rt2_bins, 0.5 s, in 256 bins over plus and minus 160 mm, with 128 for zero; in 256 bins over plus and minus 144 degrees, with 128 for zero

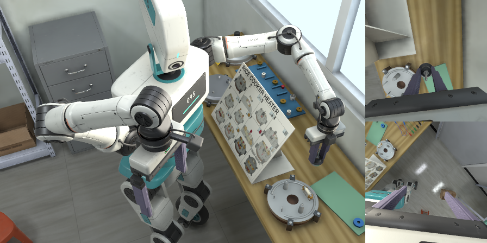R 326 -389 550, 0 0 -100, 0 -100 0, 128. L 544 228 123, -1 1 -100, 61 79 0, 33. Base. Camera 674 -769 1299, -41 56 -72, 84 54 -6

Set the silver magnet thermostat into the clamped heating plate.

0 128 128 128 128 128 128 0 121 36 112 128 128 128 198 128 128 128
